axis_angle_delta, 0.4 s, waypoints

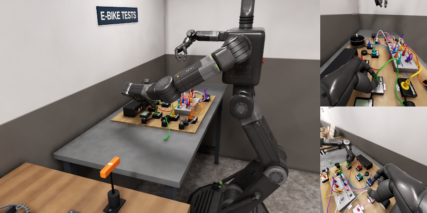R 430 -401 1113, -29 50 -82, 86 50 0, 10, tips 15 29 124, 15 65 125, 6 43 74, -10 40 66, -21 39 59. L 466 26 897, -56 -24 -79, -35 94 -3, 1, tips 15 -35 124, 16 -58 126, 7 -45 62, -10 -43 56, -22 -42 51. Base. Camera -79 1299 1421, 35 -87 -35, -93 -37 -2

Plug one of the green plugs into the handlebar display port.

right position: 0.0 0.0 0.0; gripper: 1.0; thumb: 0.0 0.0 0.0; index: 0.0 0.1 0.0; middle: 0.0 0.0 0.0; ring: 0.0 0.0 -0.1; little: 0.1 0.0 0.0
left position: 0.0 -0.1 -1.0; rotation: 0.86 -0.26 -0.43 0.1; gripper: 0.0; thumb: 0.2 -1.3 -0.4; index: 0.2 1.3 -0.5; middle: 0.0 0.0 0.0; ring: -0.1 0.0 0.0; little: 0.0 0.0 0.0
base: 0.0 0.0 0.0
